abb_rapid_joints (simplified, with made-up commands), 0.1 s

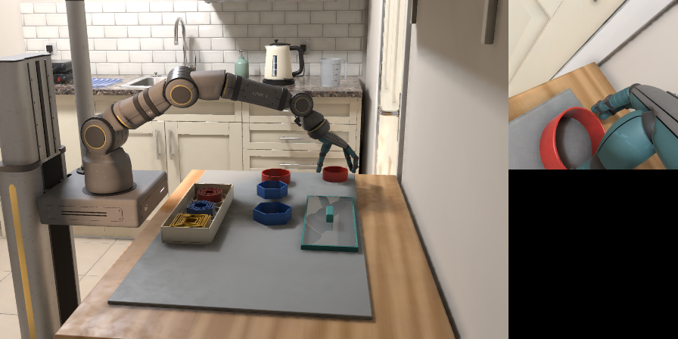R joints 7 54 25 55 -23 38 4, 692 79 38, 0 0 -100, 98 19 0, 81, tips 13 -8 104, 18 86 105, 3 88 105. Torso joints 487. Base. Camera 659 -1447 487, -12 95 -28, 99 12 -1
MoveAbsJ [7.3,53.7,24.8,55.4,-23.1,37.7,4.0], v10, fine, tool0;
g_MoveTo 80.6;
Set_thumb [13.0,-8.3,103.5];
Set_index [17.8,85.7,105.4];
Set_middle [3.3,87.6,105.3];
Set_torso [487.0];
Set_base [0.0,0.0,0.0];

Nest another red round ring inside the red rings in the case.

MoveAbsJ [7.3,53.7,24.7,56.0,-23.2,37.1,4.3], v30, fine, tool0;
Set_thumb [13.0,-8.4,103.5];
Set_index [17.8,87.3,105.5];
Set_middle [3.4,87.2,105.2];
Set_base [0.0,0.1,0.0];
